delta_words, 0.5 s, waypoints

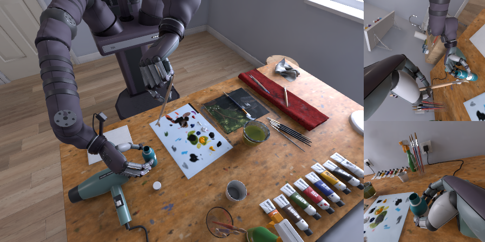R -126 529 243, 71 63 32, 40 0 -91, 37, tips 15 15 140, 21 66 141, 4 67 140, -12 61 136, -27 63 121. L -49 311 313, 20 83 -52, 77 20 61, 0, tips 15 -32 139, 15 -50 140, 7 -37 66, -10 -36 58, -23 -35 52. Camera 600, -1 80 60, 100 1 0

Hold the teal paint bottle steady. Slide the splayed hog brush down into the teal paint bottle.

R right 0 close 15t500502499i500495499m500499500r500500500l500500500 L left 66 up 3 near 54 tipnear 6 cw 14 tipright 16 open 1t501485496i503515494m500499500r500500499l500501500
